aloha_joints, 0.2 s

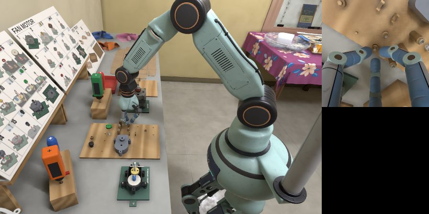R joints 24 34 105 6 34 -35, 429 -203 36, 0 0 -100, 100 10 0, 14, tips 0 -15 147, 14 8 147, -12 7 146. Torso joints 276. Base. Camera 357 527 671, -9 -80 -60, -100 5 8
[0.425, 0.585, 1.836, 0.105, 0.599, -0.605, 0.10, 0.000, -0.015, 0.147, 0.014, 0.008, 0.147, -0.012, 0.007, 0.146, 0.276, 0.000, 0.000, 0.000]

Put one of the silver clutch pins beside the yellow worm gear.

[0.425, 0.603, 1.832, 0.107, 0.586, -0.609, 0.09, 0.000, -0.015, 0.147, 0.014, 0.008, 0.147, -0.012, 0.007, 0.147, 0.276, 0.000, 0.000, 0.000]
